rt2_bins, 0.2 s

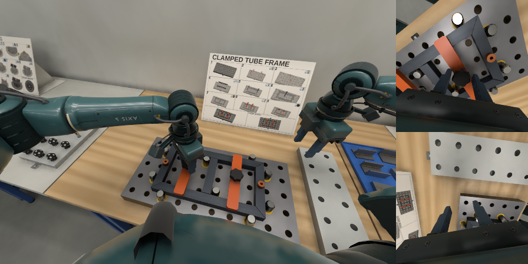R 341 -387 991, 0 1 -100, -99 12 0, 50. L 381 -36 943, 0 0 -100, 94 35 0, 48. Base. Head -11 45. Camera 109 -16 1350, 69 -14 -71, -20 -98 0

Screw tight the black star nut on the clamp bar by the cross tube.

0 128 128 128 128 128 128 138 128 128 128 128 128 130 145 128 128 128 128 128
